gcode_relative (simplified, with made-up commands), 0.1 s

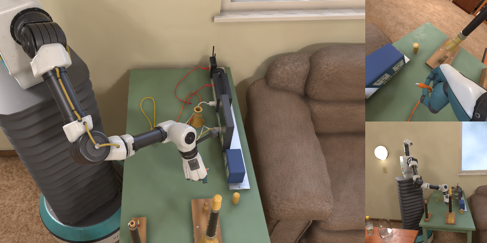R 308 -570 823, 34 21 -92, -34 -88 -33, 1, tips 17 34 106, 19 56 108, 6 45 62, -10 42 56, -22 41 51. Base. Camera -185 -1049 1922, 41 50 -76, 78 -63 1

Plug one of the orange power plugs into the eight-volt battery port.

G91 G1 X0.0 Y1.6 Z-5.1 A-1.1 B0.1 C-3.8 S0.0
